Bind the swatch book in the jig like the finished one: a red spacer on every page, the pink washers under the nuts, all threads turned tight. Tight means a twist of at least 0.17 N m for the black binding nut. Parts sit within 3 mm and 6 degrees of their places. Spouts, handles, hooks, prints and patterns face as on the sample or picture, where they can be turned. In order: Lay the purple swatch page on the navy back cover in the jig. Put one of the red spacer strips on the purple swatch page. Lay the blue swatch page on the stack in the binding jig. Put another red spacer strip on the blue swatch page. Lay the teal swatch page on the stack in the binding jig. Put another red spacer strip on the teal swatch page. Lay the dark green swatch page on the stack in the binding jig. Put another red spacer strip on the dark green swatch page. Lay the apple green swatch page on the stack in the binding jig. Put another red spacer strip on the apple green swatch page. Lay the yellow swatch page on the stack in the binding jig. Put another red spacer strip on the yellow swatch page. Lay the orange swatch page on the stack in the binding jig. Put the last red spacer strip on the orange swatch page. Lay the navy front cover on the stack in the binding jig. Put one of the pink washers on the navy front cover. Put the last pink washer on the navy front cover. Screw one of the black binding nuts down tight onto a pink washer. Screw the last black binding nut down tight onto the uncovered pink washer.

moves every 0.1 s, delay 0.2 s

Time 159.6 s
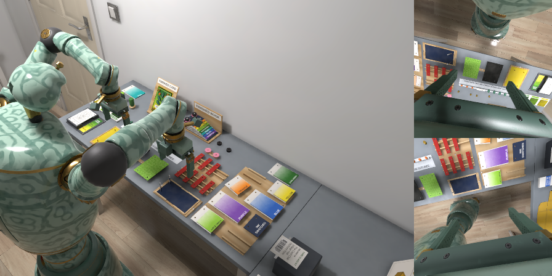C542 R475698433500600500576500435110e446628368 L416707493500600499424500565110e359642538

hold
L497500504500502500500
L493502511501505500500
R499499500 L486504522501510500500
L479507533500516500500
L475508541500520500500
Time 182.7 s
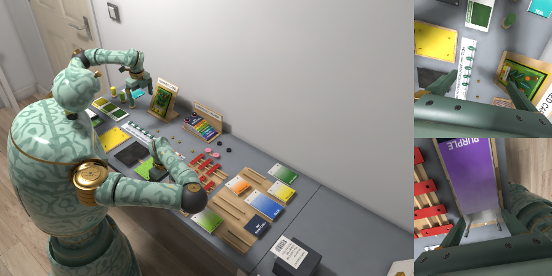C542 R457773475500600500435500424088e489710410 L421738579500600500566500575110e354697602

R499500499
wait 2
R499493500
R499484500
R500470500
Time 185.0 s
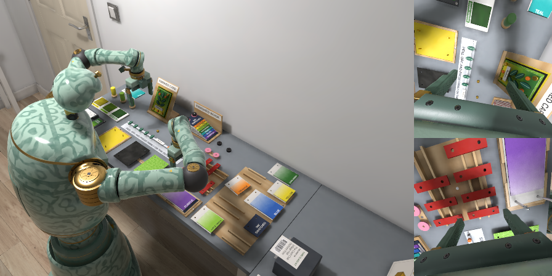C542 R474766497500600500433500426088e489704426 L421738579500600500566500575110e354697602

R499514500
R499512500
R499509500
R500504500
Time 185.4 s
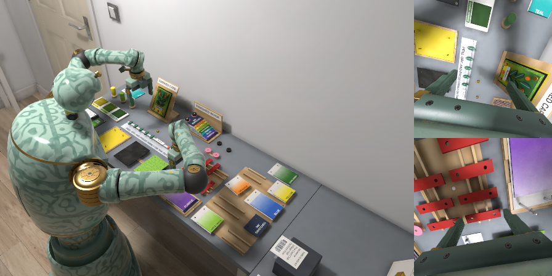C542 R474772497500600500434500425088e489708426 L421738579500600500566500575110e354697602

hold
hold
R500499499500500500488
hold
R499500500
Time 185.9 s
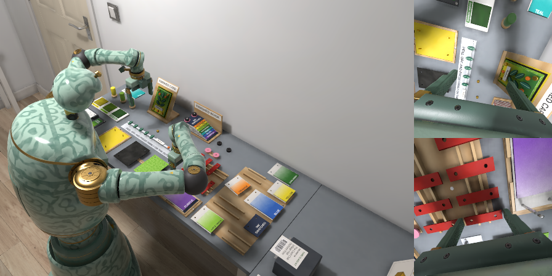C542 R474773497500600500434500425088e489708426 L421738579500600500566500575110e354697602

hold
hold
R500500500500500500495
hold
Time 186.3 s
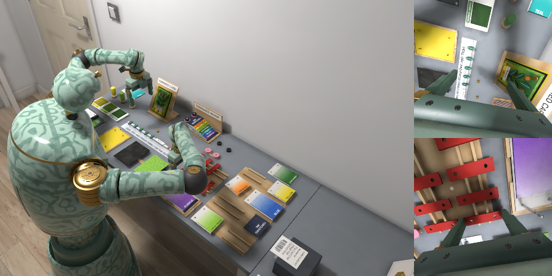C542 R474773497500600500434500425080e489708427 L421738579500600500566500575110e354697602

hold
R500492499
R499482499
R498468496
R494460491
R486469477
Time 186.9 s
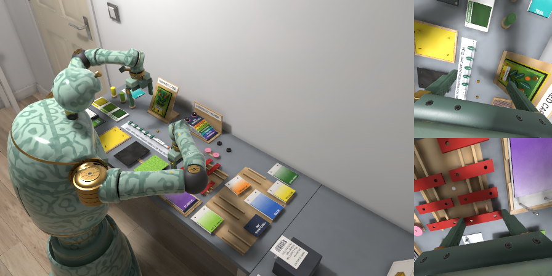C542 R473765496500600500434500425080e489704426 L421738579500600500566500575110e354697602

R478485462e500497471
R475497456
R475501457
R480502467
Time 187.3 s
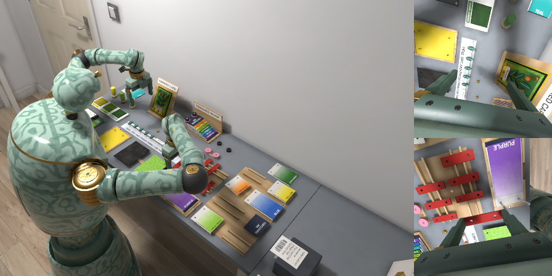C542 R467757485501600501434501425080e489700414 L421738579500600500566500575110e354697602

R486502478
R493501489
hold
hold
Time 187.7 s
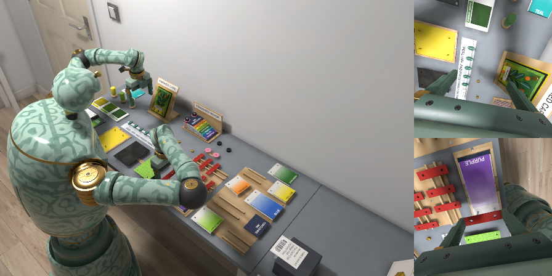C542 R460758473500600500434500425080e488701406 L421738579500600500566500576110e354697602

hold
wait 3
R499500501
R497501502
R496501502
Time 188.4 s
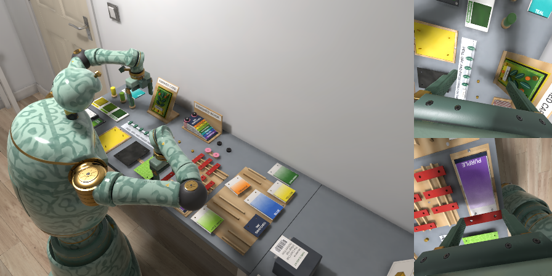C542 R459758473500600500434500425080e488701406 L421738579500600500566500575110e354697602

R496501502
R496502503
R497502503
R497503502
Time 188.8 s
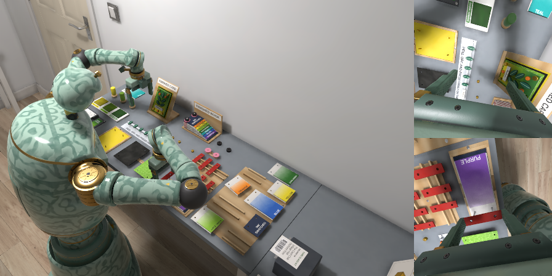C542 R458758474500600500434500425080e489702408 L421738579500600500566500575110e354697602

R498504500
R499505500
R500504500
R500504500
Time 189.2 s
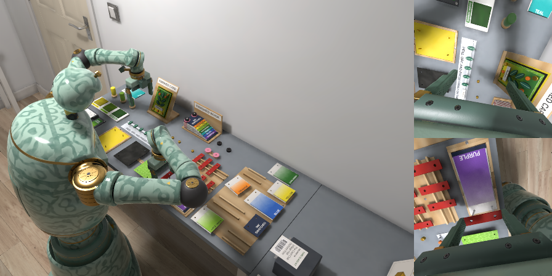C542 R457760474500600500434500425080e489703409 L421738579500600500566500575110e354697602

R500505499
R500505499
R499504500
R499504500
